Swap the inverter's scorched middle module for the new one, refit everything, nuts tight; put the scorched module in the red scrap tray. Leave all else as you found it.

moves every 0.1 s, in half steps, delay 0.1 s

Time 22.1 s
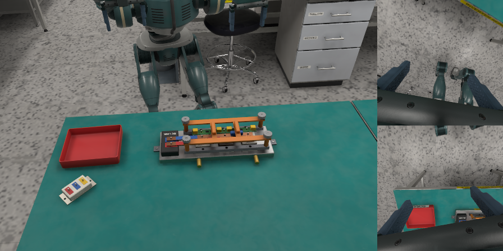C542 R440625512500600500597500525110e384587559 L547641540500600500403500474110e581599606

hold
B503501501
B511502503
B523504506
B535506510
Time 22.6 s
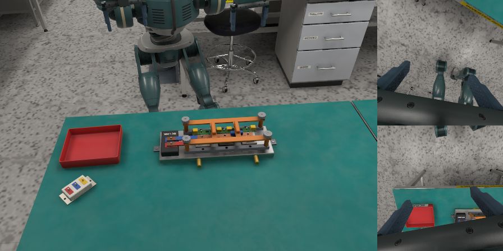C542 R441624510500600500597500526110e385587558 L548641538501600500404500474110e581599605

B545509513
B553511515
B559512516
B564513518
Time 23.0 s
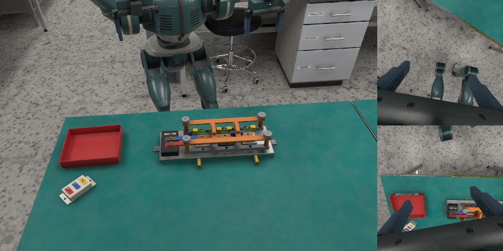C542 R455625491500600500596500530110e395587539 L561641523500600500405500470110e590599593

B567514519
B567514519
B564513518
B560512517
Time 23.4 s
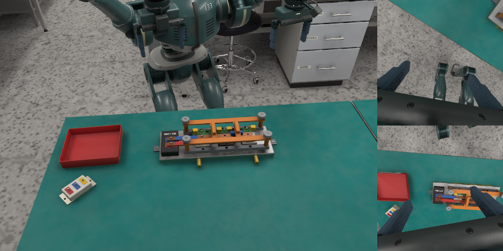C542 R476625465499600500594500535110e413587510 L580641503500600500406500465110e605599574

B555511516
B547509514
B538507511
B527505507
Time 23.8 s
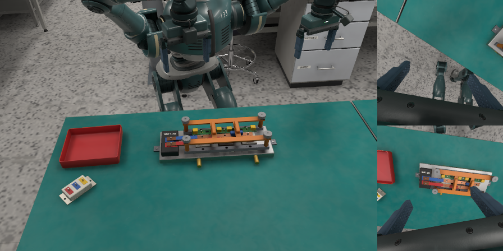C542 R493625446499600500592500539110e430587486 L596641488500600500408500461110e618599560

B516503504
hold
hold
hold
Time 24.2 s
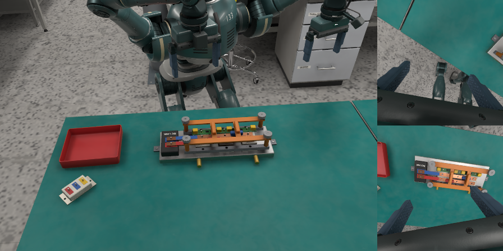C542 R498625441499600500592500540110e435587478 L600641484500600500409500460110e623599555

hold
hold
E496505
E480525
E459551
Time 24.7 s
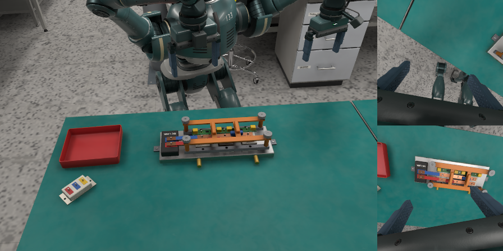C542 R498625441500600500592500540110e435587479 L599641484500600500408500460110e623599555

E445569
E449564
hold
hold
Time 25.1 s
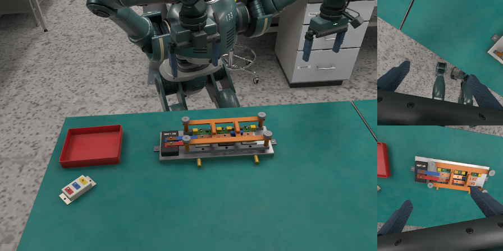C542 R498625441500600500592500540110e435587479 L599641484500600500408500460110e623599555

hold
hold
hold
hold
hold
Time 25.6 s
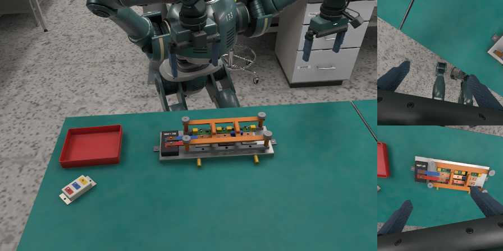C542 R498625441500600500592500540110e435587479 L599641484500600500408500460110e623599555

R498508502500538500460 L507504512
R496514504500578500460e492502502 L515508527500498500500
R496516506500600500460e488508497 L530514548500496500500
R496516504500608500460e488508495 L541520566500494500500
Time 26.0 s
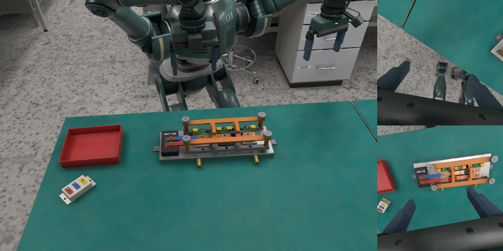C542 R497626442499600500599501514098e434587479 L601642487500600500409500459110e624601557

R498516504502610500460e490508495 L546522576500494500500
R498514506502612500460e490508495 L548524581500494502500
R496514504500612500467e490506499 L548524579502494502500
R496512504500610500500e490506497 L544522574502494500500
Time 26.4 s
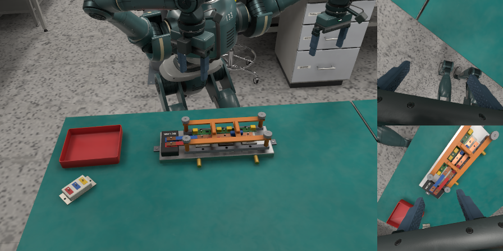C542 R496630443500600501574501432057e432589478 L611647504500600499411499455110e631608573

R496512504500612500500e490510495 L533518558
R498512502500612500500e492508498 L522512535500498500500
R498512502500612500500e492508496 L511504517
R498512504500610500500e492504500
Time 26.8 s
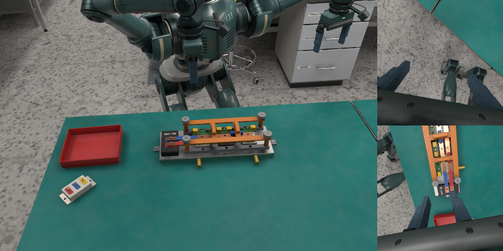C542 R496632443500600501512501401038e430590478 L618650514500600500412499453110e634617584

R496514504500612500500e490506499
R496512502500612500500e490508497
R496512502502612500500e492504500
R498512504502612500500e492506498
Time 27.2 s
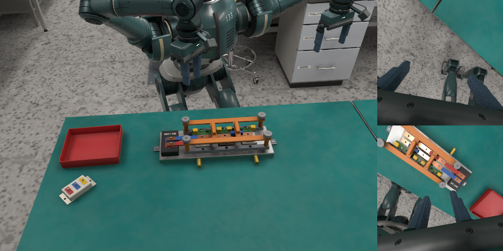C542 R495635444500600500430500429038e429591477 L618650515500600500412500453110e634618585

R498512504500612500500e492506498
R496514504500612500500e492508498
R496514504500612500500e492508498
R496514504502610500500e494506500
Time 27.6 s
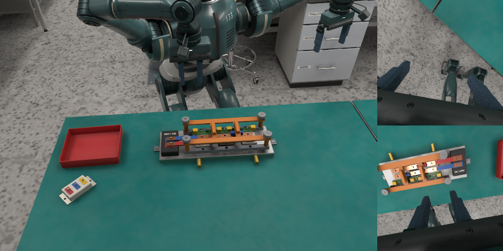C542 R494638445501600500400501502038e427593477 L618650515500600500412500453110e634618585

R496514504502612500500e494508496 L500500500
R496514504500610500500e492506498
R496516504500606500500e492508496
R496516504500594500500e494504500
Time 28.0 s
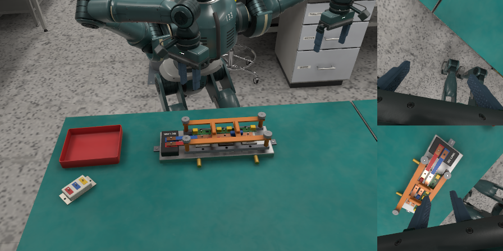C542 R494641445500600500424500565038e425594476 L618650515500600500412500453110e634618585

R498510504502558500500
hold
R500500500500504500500
hold
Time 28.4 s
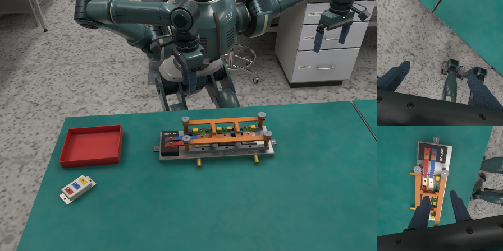C542 R493643446500600500461500592038e425595476 L618650515500600500412500453110e634618585

hold
R498516502
R494534504
R490564507e479536483
R486584509e473548479
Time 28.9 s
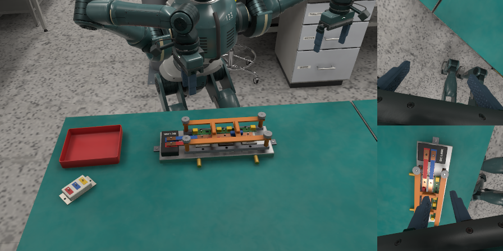C542 R493646446500600500460500592038e423596476 L618650515500600500412500453110e634618585

R484598509
R486594509
R487574509
R492548506
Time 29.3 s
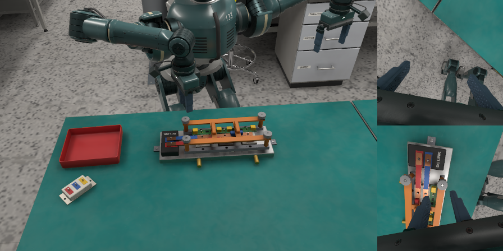C542 R489665448500600500460500592038e418605472 L618650515500600500412500453110e634618585

R496522502
hold
R500500500
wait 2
R500506500500500502500
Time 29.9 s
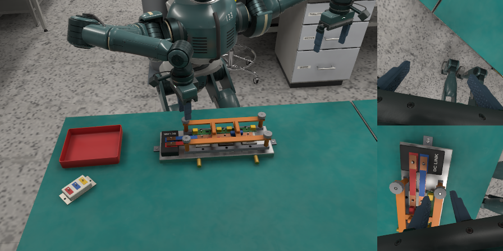C542 R488671449500600500460500592038e417608472 L618650515500600500412500453110e634618585

R500516500e502510492
R500526500e499522488
R500530500e497522490
R500526500
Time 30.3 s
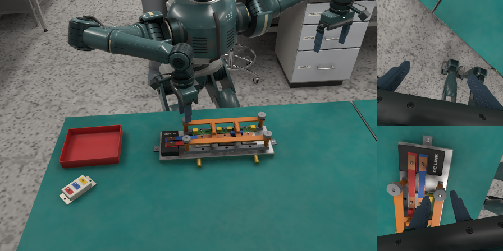C542 R488674449499600500460500592038e417610470 L618650515500600500412500453110e634618585

R500518500
R500510500
hold
hold
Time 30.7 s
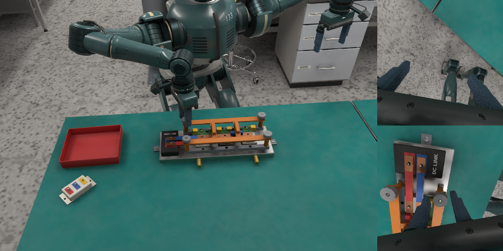C542 R488678449499600500460500592038e417612469 L618650515500600500412500453110e634618585

R500500500500500500477
hold
hold
hold
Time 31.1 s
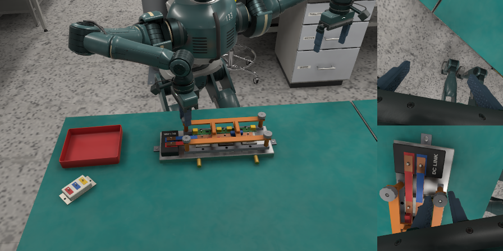C542 R488679449499600500460500592026e417612469 L618650515500600500412500453110e634618585

hold
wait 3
R500500500500452500500
R500500500500402500500
R500500500500380500500e496514496
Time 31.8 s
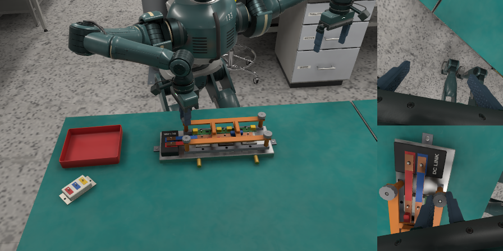C542 R488679449499600500450500586023e417612469 L618650515500600500412500453110e634618585

R500498500500380500500
R500498500500380500500
R500498500500378500500e496512496
R500498500500378500500
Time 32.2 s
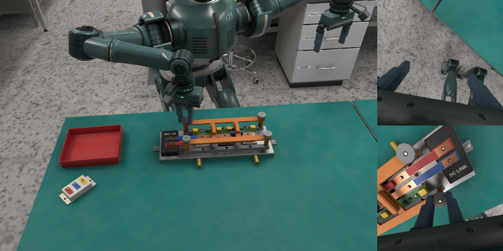C542 R488679449499600500402500518023e416616468 L618650515500600500412500453110e634618585

R500498500500380500500
R500498500500380500500e496510498
R500498500500378500500
R500498500500380500500
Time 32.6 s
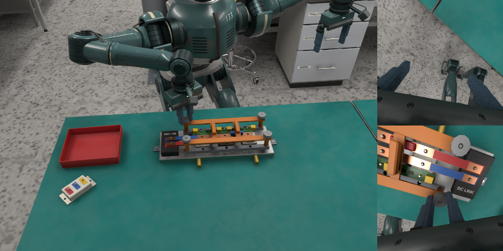C542 R488679449500600500423500436023e416618467 L618650515500600500412500453110e634618585

R500498500500380500500e498508498
R500498500500380498500
R500498500500378498500
R500498500500378500500e498508498
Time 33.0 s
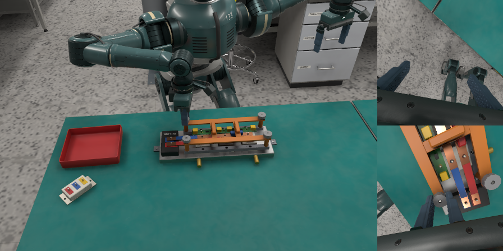C542 R488679449500600500499500400023e415620466 L618650515500600500412500453110e634618585

R500498500500380500500
R500498500500380500500
R500498500500378500500e500506498
R500498500500380500500
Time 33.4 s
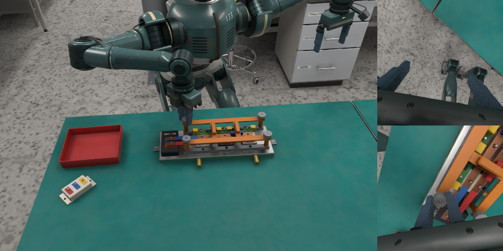C542 R488678449500600500576500435023e415623466 L618650515500600500412500453110e634618585

R500498500500380500500
R500498500500380500500e500506498
R500498500500378500500
R500498500500380500500
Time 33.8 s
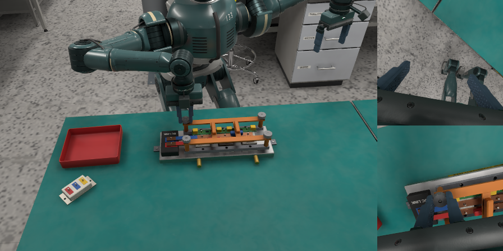C542 R488678449500600500599500517023e415624465 L618650515500600500412500453110e634618585

R500498500500386500500e502504498
R500498500500428500500
R500498500500470500500
hold
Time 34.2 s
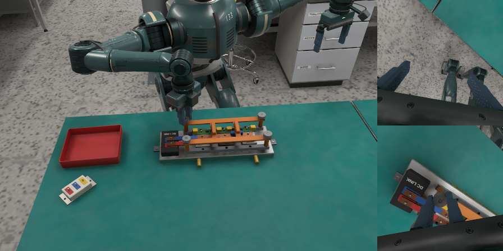C542 R488678449499600500564500577023e415625465 L618650515500600500412500453110e634618585

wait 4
R500496500
hold
hold
R500496500500550500510
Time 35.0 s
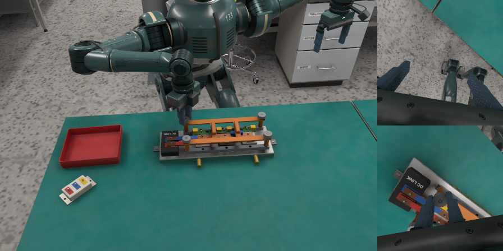C542 R488678449499600500560500580023e415625465 L618650515500600500412500453110e634618585

R500496500500600500509
R500498502500622500500e498490504
R500502502502622500500
R500500500500622500500
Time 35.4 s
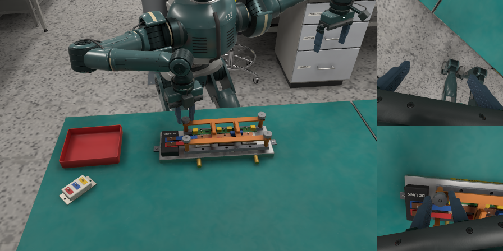C542 R488678449500600500597500526032e415624465 L618650515500600500412500453110e634618585

R500500500500622500500e500490504
R500500500500622500500
R500500500502624500500
R500500500500622500500e498488504
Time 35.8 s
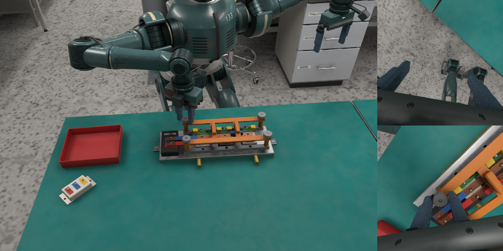C542 R488678449500600500581500442032e415623466 L618650515500600500412500453110e634618585

R500502500500622500500
R500500500500622500500
R500500500500624500500e502488504
R500500500500622500500
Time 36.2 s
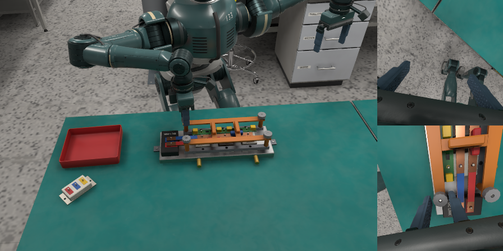C542 R488678449500600500507500400032e415621466 L618650515500600500412500453110e634618585

R500500500500622500500
R500500500500624500500e500486504
R500500500500624500500
R500498500500624500500
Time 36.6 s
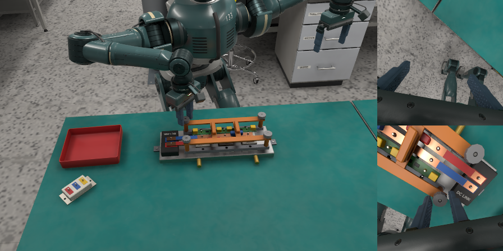C542 R488678449500600499427500432032e415618467 L618650515500600500412500453110e634618585

R500500500500622500500e502488504
R500500500500622500500
R500500500500622500500
R500500500502622500500e504484504
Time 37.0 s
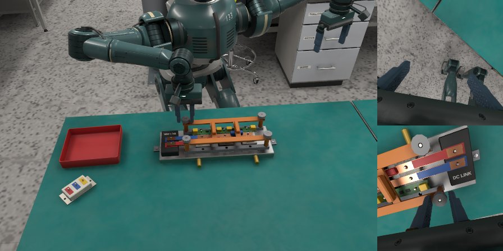C542 R488678449500600499401500513032e416616468 L618650515500600500412500453110e634618585

R500500500502624500500
R500500500500622500500
R500500500500606500488e504484506
R500498500500524500500
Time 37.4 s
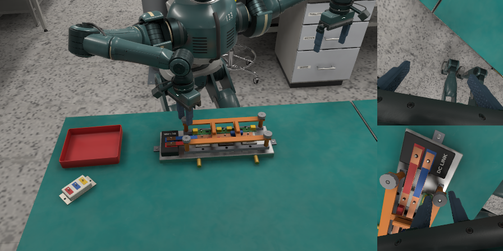C542 R488678449500600500447500585032e417613469 L618650515500600500412500453110e634618585

R500498500500434500500
R500498502500386500500
R500498502500376500500e496512496
R500498502500374500493
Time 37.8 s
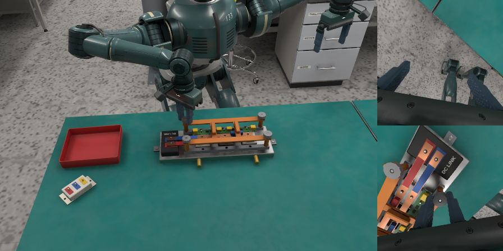C542 R488678449500600500416500554025e416614468 L618650515500600500412500453110e634618585

R500498502500376500504
R500498502500378500500e496510498
R500498502500376500500
R500496502500374500500
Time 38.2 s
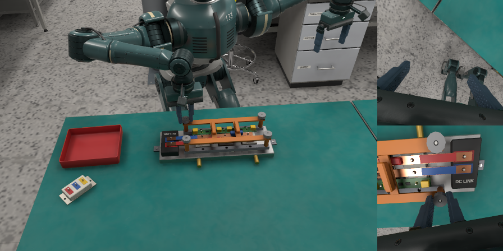C542 R488678449500600500405500469025e416616468 L618650515500600500412500453110e634618585

R500496502500374500500
R500496502500376500500e494506500
R500496502500378498500
R498496502500376498500
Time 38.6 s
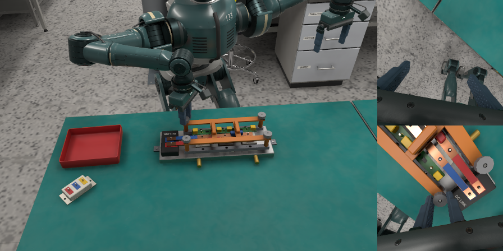C542 R488678449500600500466500406025e416619467 L618650515500600500412500453110e634618585

R498496502500376498500
R498494502500376500500e496506500
R500494500500376500500
R500494500500376500500
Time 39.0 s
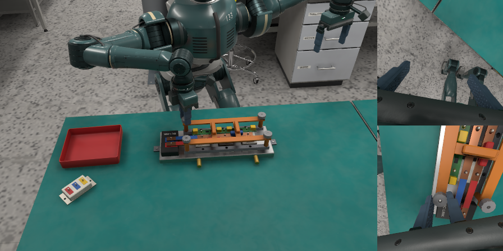C542 R488678449500600500552500414025e415621466 L618650515500600500412500453110e634618585

R498494500500376500500e498508498
R498494500500376500500
R500494500500376498500e498504500
R500492500500376498500
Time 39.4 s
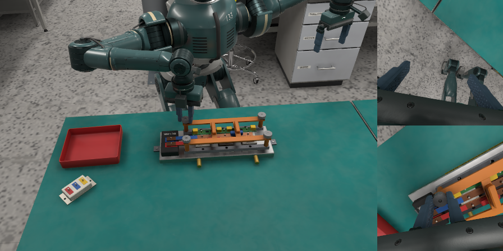C542 R488678449500600501599501487025e415623465 L618650515500600500412500453110e634618585

R500492500500376498500
R500492500500376498500e496506500
R500492500500384498500e498502500
R500492500500424498500
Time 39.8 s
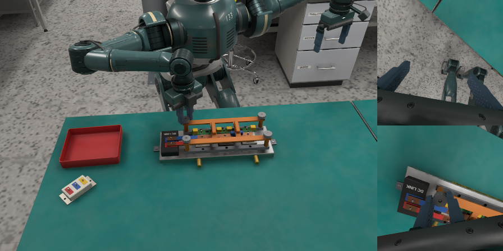C542 R488678449499600501573500568025e415625465 L618650515500600500412500453110e634618585

hold
hold
hold
R500500500500500500500
hold
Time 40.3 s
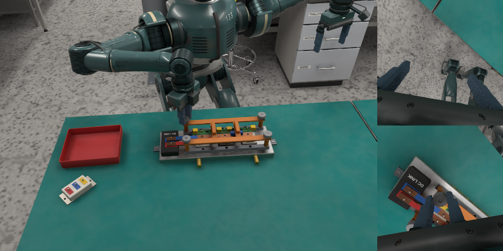C542 R488678449499600500556500583025e415625465 L618650515500600500412500453110e634618585

hold
hold
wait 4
R500496500500550500510
R500494502500600500507
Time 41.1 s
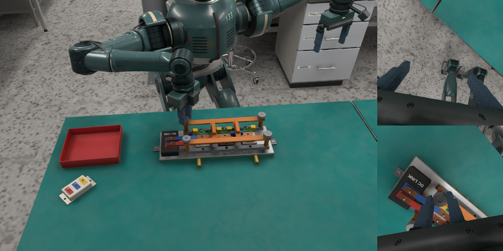C542 R488678449499600500558500582025e415625465 L618650515500600500412500453110e634618585

R500494502500622500500e498490504
R500498502500624500500
R500500500500624500500
R500502500500624500500e498490504
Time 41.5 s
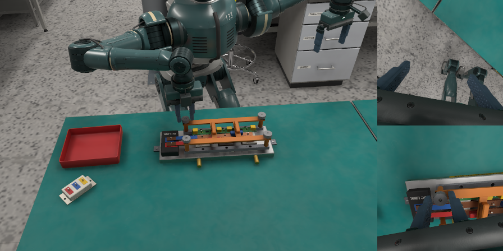C542 R488677450500600500600500508032e415624465 L618650515500600500412500453110e634618585

R500502500500622500500
R500500500500622500500
R500502500500624500500e500490504
R500502500500624500500
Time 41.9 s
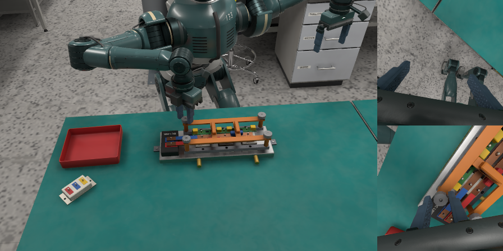C542 R488677450500600500569500428032e415623466 L618650515500600500412500453110e634618585

R500500500500624500500
R500500500500624500500e500488504
R500500500500624500500
R500500500500624500500
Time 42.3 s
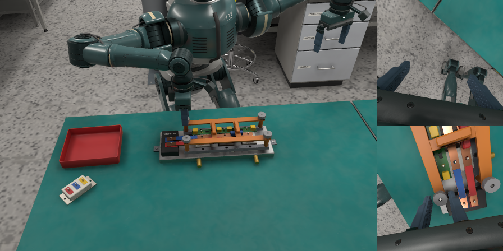C542 R488677450500600500487500401032e415620467 L618650515500600500412500453110e634618585

R500502500500624500500e504488502
R500502500500622500500
R500500500500624500500
R500500500500624500500e502486504
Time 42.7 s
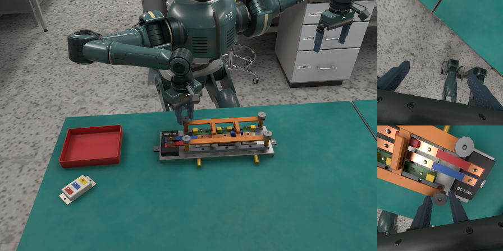C542 R488678450500600500415500447032e415618467 L618650515500600500412500453110e634618585

R500500500500626500500
R500500500500624500500
R500502500500624500500e504486504
R500502498500624500500
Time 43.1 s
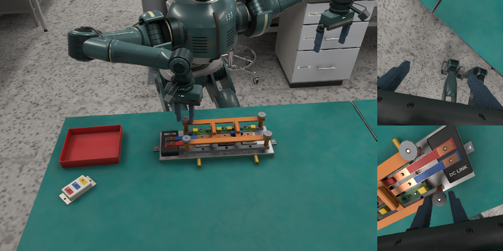C542 R488678450500600500406500534032e416616468 L618650515500600500412500453110e634618585

R500500500500624500500
R500500500502608500489e504486504
R500500500500526500500
R500500500500434500500
